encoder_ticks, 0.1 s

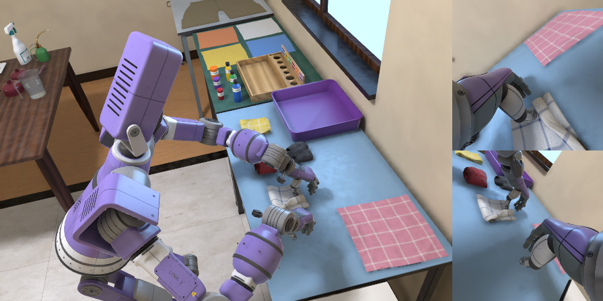R joints 68 38 -47 107 50 -67 7, 526 -82 851, 2 2 -100, 74 67 3, 20, tips 15 29 125, 21 64 125, 4 64 125, -13 65 122. L joints 75 31 -59 90 26 -72 54, 598 130 793, -3 0 -100, -100 -5 3, 39, tips 15 -20 124, 21 -74 126, 4 -75 125, -13 -75 122. Torso joints 405. Base. Camera 367 -804 1876, -2 75 -66, 99 -9 -13
2826,2476,1514,3264,2621,1284,2132,20,15,29,125,21,64,125,4,64,125,-13,65,122,2904,2406,1378,3071,2348,1230,2659,39,15,-20,124,21,-74,126,4,-75,125,-13,-75,122,405,0,0,2048

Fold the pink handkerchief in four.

2826,2476,1514,3265,2621,1284,2132,20,15,30,125,21,64,125,4,64,125,-13,65,122,2889,2404,1372,3097,2297,1245,2685,37,15,-20,124,21,-72,125,4,-73,125,-13,-74,122,405,0,0,2048
